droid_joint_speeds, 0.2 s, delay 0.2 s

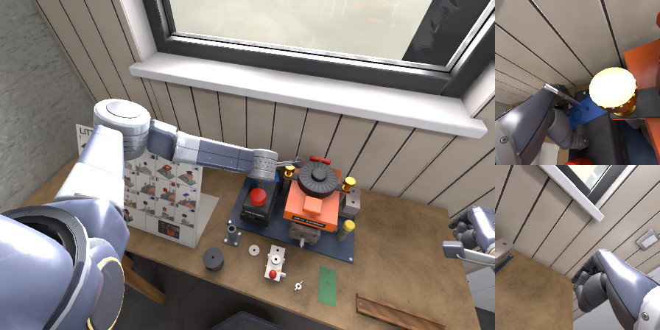R joints 98 68 -106 116 18 -37 53, 483 -365 189, 41 -6 -91, 91 -10 41, 0, tips 21 44 80, 17 48 125, 6 44 74, -10 40 66, -22 38 60. L joints 26 80 -114 86 41 -71 105, 550 138 78, 0 0 -100, -90 -44 0, 25, tips 16 -19 106, 17 -75 107, 6 -43 67, -10 -40 60, -21 -40 54. Torso joints 618. Base. Camera 105 24 687, 61 21 -76, 32 -95 0

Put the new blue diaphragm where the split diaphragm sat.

[0.02, 0.00, 0.00, 0.01, 0.00, 0.00, 0.00, 1.00, 0.000, 0.000, 0.000, 0.000, 0.000, 0.000, 0.000, 0.000, 0.000, 0.000, 0.000, 0.000, 0.000, 0.000, 0.000, 0.01, 0.04, 0.05, 0.06, 0.04, -0.06, -0.02, 0.89, 0.000, 0.000, 0.000, 0.000, 0.000, 0.000, 0.000, -0.005, -0.014, 0.000, 0.000, 0.000, -0.002, -0.006, -0.006, 0.000, 0.000, 0.000, 0.00]
